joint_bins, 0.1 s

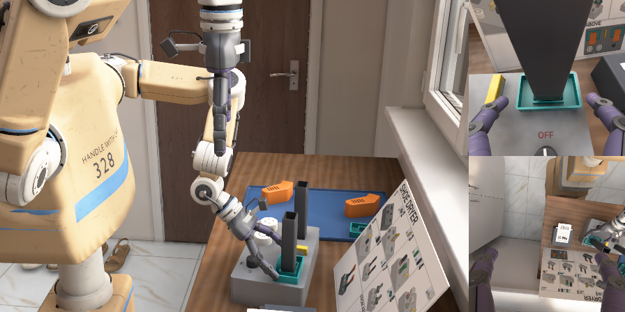R joints 164 4 -143 79 -85 77 40, 342 -226 1363, 0 0 -100, 0 100 0, 126, tips 0 -74 146, 0 74 147. L joints 88 3 -125 106 -52 -57 -96, 444 67 943, 70 -16 -69, -22 -97 0, 105, tips 0 61 146, 0 -60 147. Torso joints 605. Base. Camera 395 -984 1626, -5 93 -38, 100 4 -1

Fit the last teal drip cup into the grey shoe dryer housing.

128 128 128 128 128 128 128 255 128 128 128 128 128 128 135 135 142 145 107 135 159 213 128 128 128 128 128 128 128 128 128 128
